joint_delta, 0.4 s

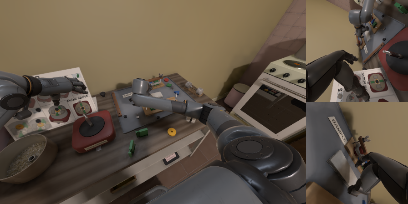R joints 42 44 -50 100 9 -93 45, 640 -247 44, 2 -54 -84, 99 -8 7, 42, tips 17 6 124, 27 86 125, 6 44 75, -13 40 66. L joints 39 60 -21 123 67 -67 -25, 600 158 196, 51 10 -86, -31 95 -8, 96, tips 17 13 122, 29 -106 123, 6 -107 125, -18 -107 121. Torso joints 591. Base. Camera 125 -34 509, 65 -29 -70, -41 -91 0

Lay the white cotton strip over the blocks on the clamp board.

R497499499497498505503499t501500500i500500500m500500500r500500500 Lt500500500i500500500m500500500r500500500
